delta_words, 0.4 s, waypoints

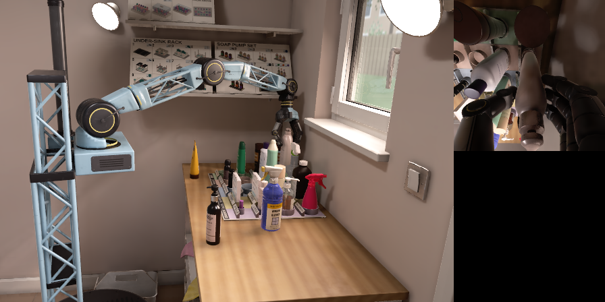R 320 422 1820, 5 98 -20, 99 -2 16, 45, tips 0 -33 176, 30 30 178, 0 35 178, -30 27 177. Camera 644, 1 25 97, 100 -4 0

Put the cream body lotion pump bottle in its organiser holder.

R left 4 down 14 near 1 ccw 2 close 15t500521493i500488497m500483496r500493498
